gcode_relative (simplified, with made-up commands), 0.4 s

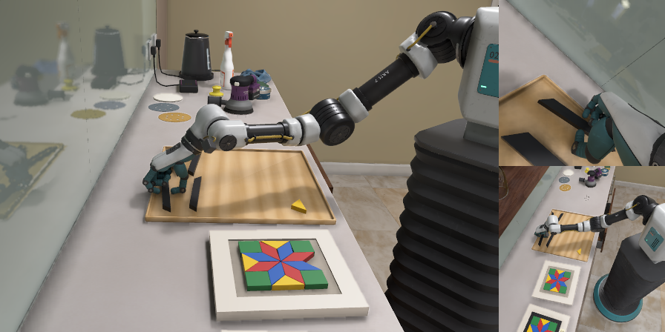R 572 -543 6, 5 -4 -100, 85 -52 7, 13, tips 17 27 106, 17 67 108, 6 43 74, -10 40 66, -21 39 60. Base. Camera 1165 383 548, -64 -67 -38, -74 67 6

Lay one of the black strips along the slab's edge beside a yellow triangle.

G91 G1 X0.5 Y0.2 Z-0.7 A0.0 B0.0 C0.0 S4.9
M100 (thumb) 0.9 4.9 0.7
M100 (index) 1.3 -7.9 -0.2
